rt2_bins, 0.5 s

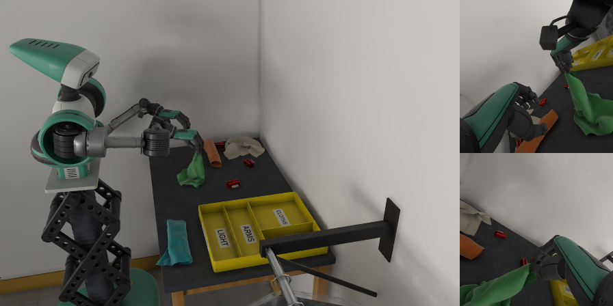R 489 105 173, 40 -6 -91, 91 -12 41, 0, tips 15 42 125, 22 54 126, 4 52 126, -13 47 122, -27 49 109. L 429 287 184, 43 -26 -87, -75 43 -50, 44, tips 15 -17 124, 21 -76 125, 4 -77 125, -13 -78 122, -27 -79 109. Base. Camera 319 -1632 1069, 16 87 -47, 98 -19 -3

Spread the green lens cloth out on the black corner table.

0 140 100 108 131 136 155 255 128 128 128 128 128 128 128 128 128 128 128 128 128 128 128 128 128 128 128 128 128 137 128 128 128 128 128 128 128 128 128 128 128 128 128 128 128 128 128 128
